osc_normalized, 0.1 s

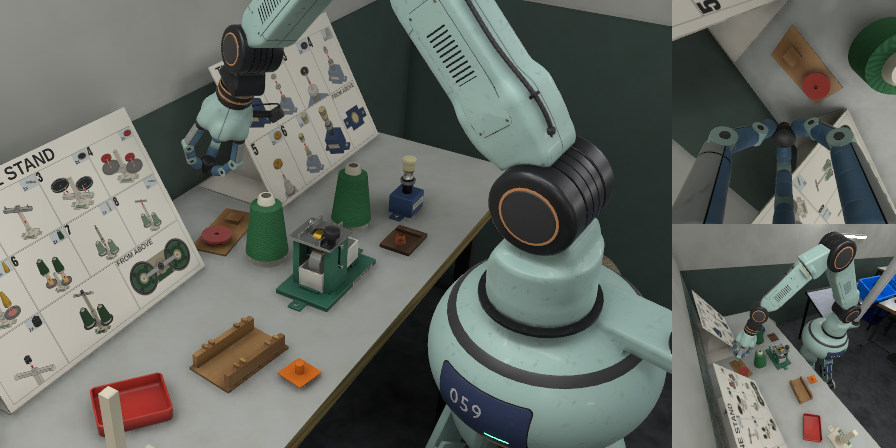R 37 -608 162, 5 -43 -90, 77 59 -24, 21, tips 0 -19 146, 16 9 147, -16 9 146. Base. Camera 806 410 808, -63 -58 -52, -69 72 3

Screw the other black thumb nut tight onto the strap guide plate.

[-0.042, 0.156, 0.030, 0.007, 0.041, 0.074, 0.91, 0.000, 0.000, 0.000, 0.000, 0.000, 0.000, 0.000, 0.000, 0.000, 0.000, 0.000, 0.000]
